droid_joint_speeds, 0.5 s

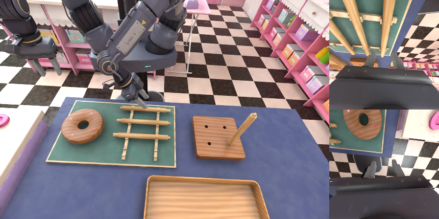R joints -10 5 -23 117 -21 56 -2, 350 -319 202, 0 1 -100, 0 -100 -1, 45. L joints -29 62 14 91 -56 77 -24, 431 21 84, 9 52 -85, -98 18 0, 46. Torso joints 510. Camera 888 -5 610, -60 15 -79, 17 98 6

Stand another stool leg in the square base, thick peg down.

[0.00, 0.00, 0.00, 0.00, 0.00, 0.00, -0.01, 0.59, 0.02, 0.04, 0.03, -0.01, -0.04, 0.00, 0.03, 0.59, 0.000]
